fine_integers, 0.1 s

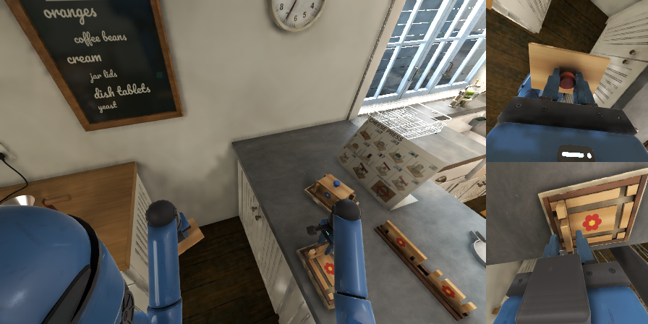R 552 -122 91, 0 1 -100, -76 -64 0, 34. L 361 378 144, 20 11 -97, 85 -51 11, 29. Base. Head 22 42. Camera 109 31 833, 69 28 -67, 37 -93 0
55190,-12215,9098,-28433,13215,104,3443,36106,37800,14374,27068,15536,3559,2889,0,0,0,3838,7330

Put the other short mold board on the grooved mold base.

56037,-13757,11863,-27922,14127,11,3443,36051,37780,14443,27064,15534,3574,0,-15,-3,0,3833,7330
